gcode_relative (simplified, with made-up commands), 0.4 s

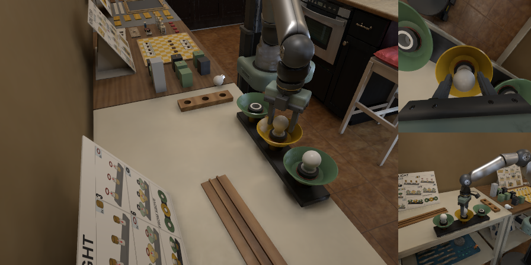R 551 -262 934, 0 0 -100, 81 58 0, 54. Base. Camera 1055 -657 1424, -73 21 -65, 30 95 -3

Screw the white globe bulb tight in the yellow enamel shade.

G91 G1 X-0.5 Y0.0 Z-0.6 A-0.1 B-0.1 C46.7 S54.3
